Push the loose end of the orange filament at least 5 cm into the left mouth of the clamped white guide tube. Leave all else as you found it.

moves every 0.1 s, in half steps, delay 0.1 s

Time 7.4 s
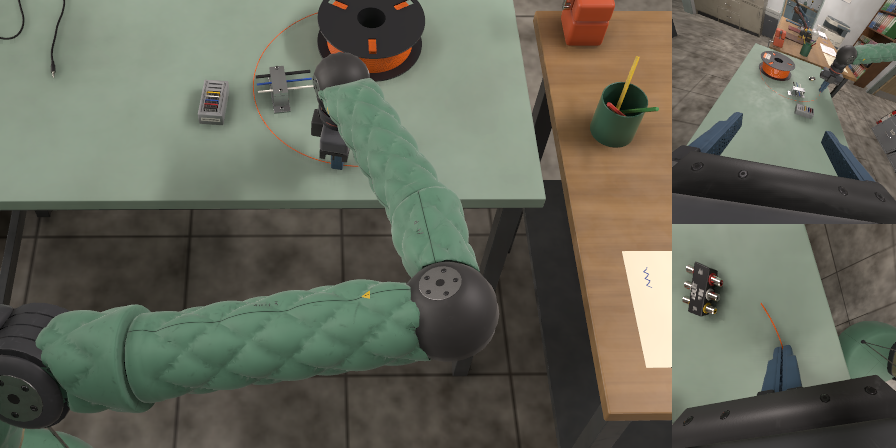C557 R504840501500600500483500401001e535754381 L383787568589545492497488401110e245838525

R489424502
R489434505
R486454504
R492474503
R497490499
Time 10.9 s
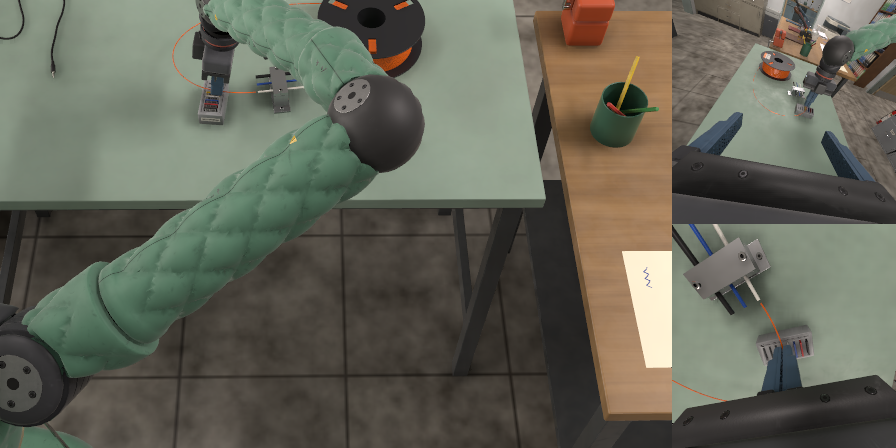C557 R451832533487599498494497400001e512727430 L383787568589545492497488401110e245837525

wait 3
R500496500
hold
R500498500
hold
R501496497
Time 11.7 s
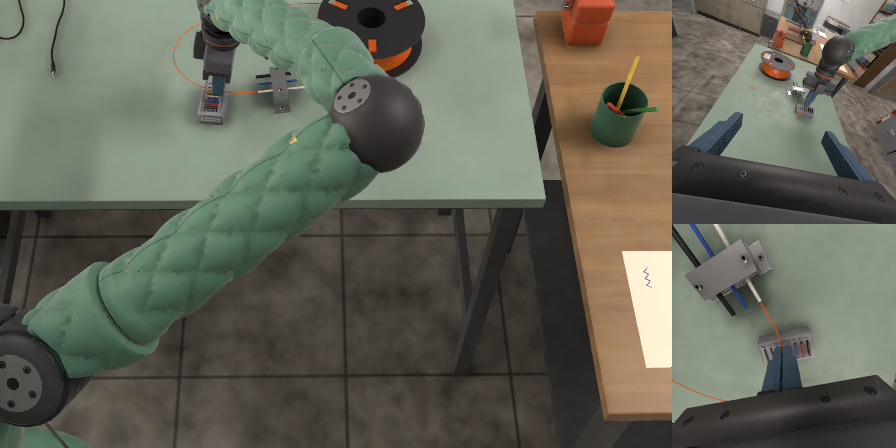C557 R451832533487599498494497400001e512727430 L383787568589545492497488401110e245837525

R501496497
R502496499
hold
R502496499
R502496499
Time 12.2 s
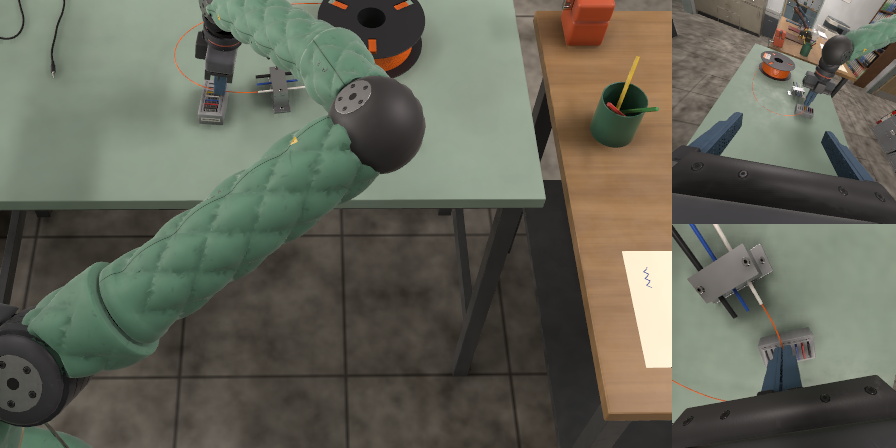C557 R452832533487599498494497400001e513728430 L383787568589545492497488401110e245837525

R503496501
R504498499
hold
hold
hold
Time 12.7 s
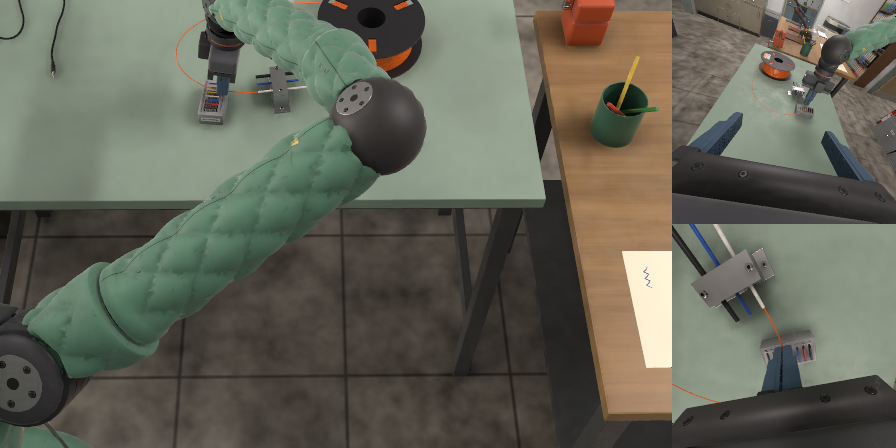C557 R453832533487599498494497400001e513728430 L383787568589545492497488401110e245837525

R502496499499498503500
R509496499501496504500
R514498500500494507500
R516500499500494507500e517534503
R516502499501492502500e512524507
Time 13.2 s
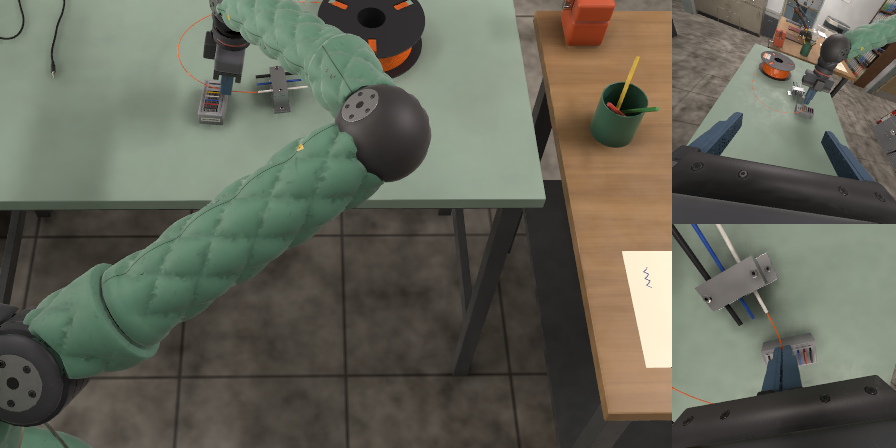C557 R455832534483598497498497400001e516732428 L383787568589545492497488401110e245838525

R518502498504492495500
R516500499503492491500
R517502501504490488500
R517500501504490488500
R517500501504492488500
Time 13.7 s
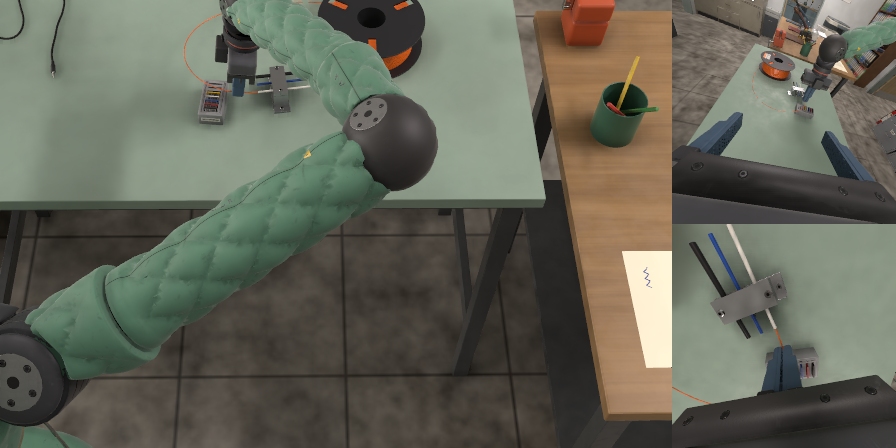C557 R461834534489599499506500400001e516731427 L383787568589545492497488401110e245837525

R516500499502494489500
R513498498502494492500
R510498501502494492500
R507498500503496493500
hold
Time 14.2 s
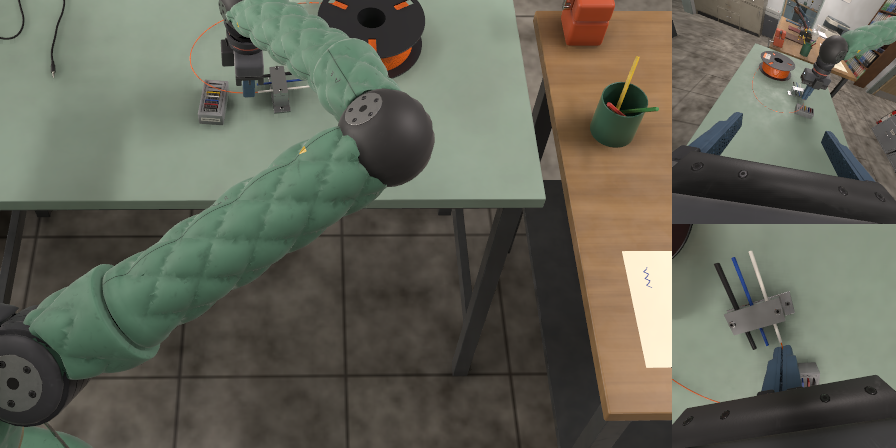C557 R465835534498600501512501401001e515729427 L383787568589545492497488401110e245837525

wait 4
R497496499
hold
R497496499500498500500
hold
hold
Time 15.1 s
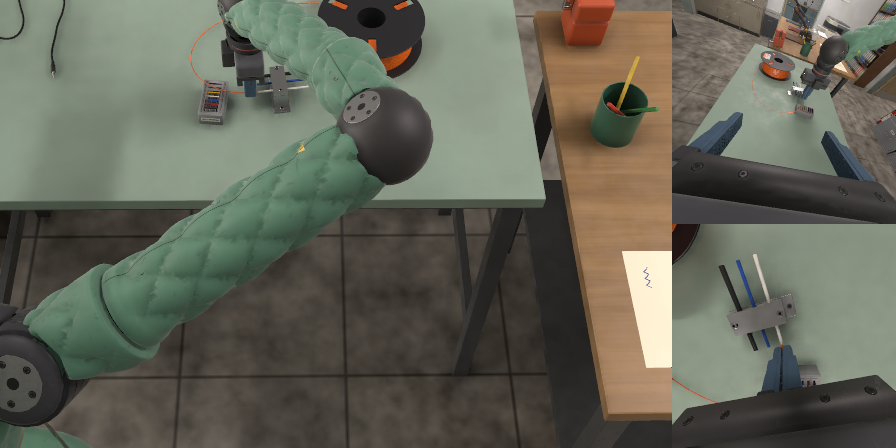C557 R465835535498600501513501401001e515729427 L383787568589545492497488401110e245837525

R499496498500500500513
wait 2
R497496499
R497494499
R496480498
R495462496500500500536e496498505
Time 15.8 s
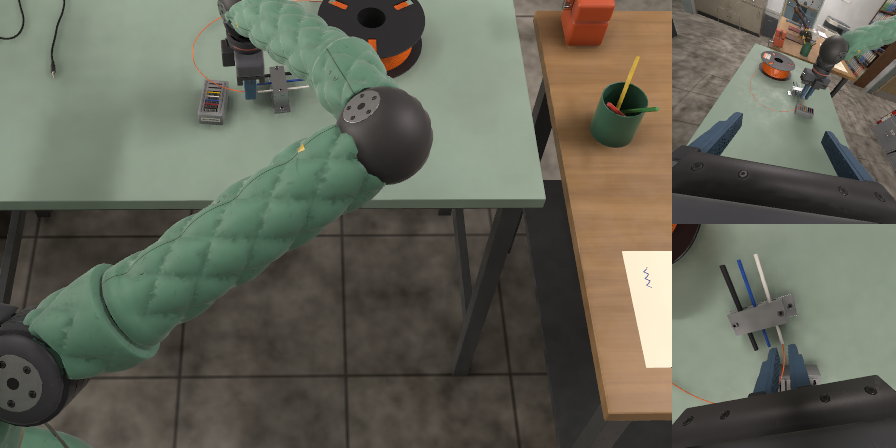C557 R465834535498600501513501401014e515729427 L383787568589545492497488401110e245837525

R491440497e493490500
R485428495e488482500
R480428494e485478503
R477436494e484480505
R478450495e487484509
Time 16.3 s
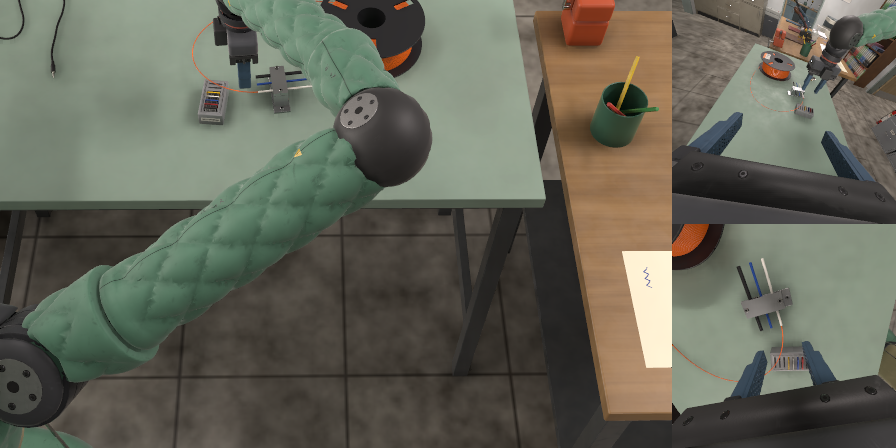C557 R462818534498600501513501401050e513723423 L383787568589545492497488401110e245838525

R483468497e490492514
R491482497
hold
hold
hold
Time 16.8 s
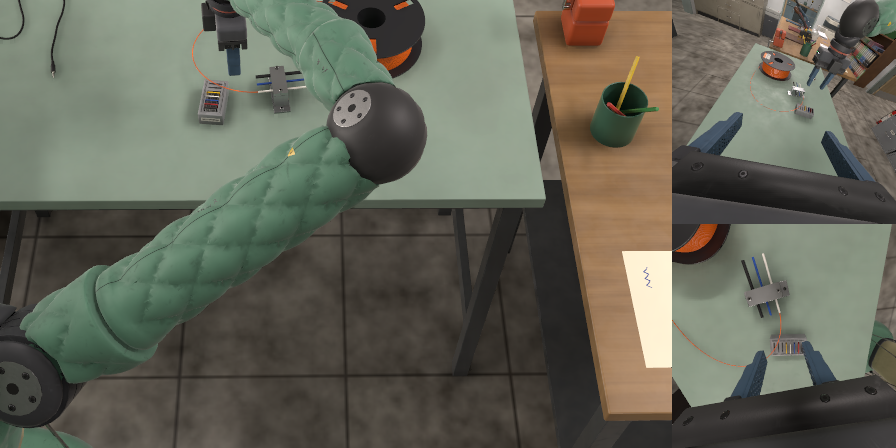C557 R459812533498600501513501401050e512722422 L383787568589545492497488401110e245838525

hold
hold
hold
hold
hold
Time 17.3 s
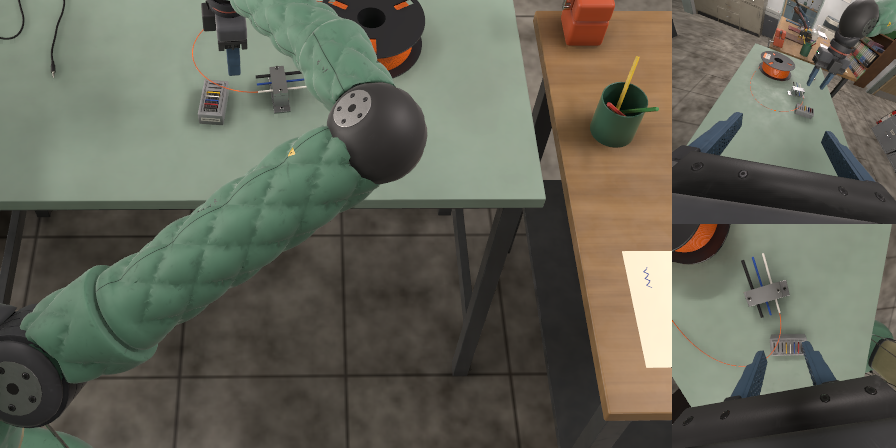C557 R459812533498600501513501401050e512722422 L383787568589545492497488401110e245838525

hold
hold
hold
hold
hold
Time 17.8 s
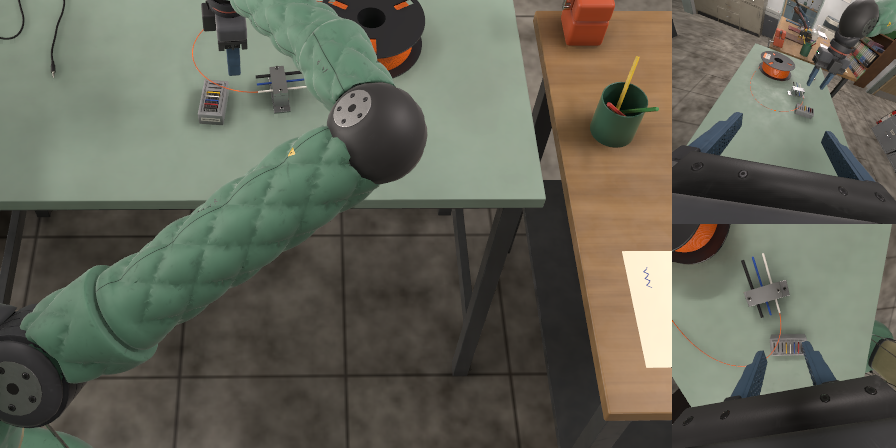C557 R459812533498600501513501401050e512722422 L383787568589545492497488401110e245838525

done
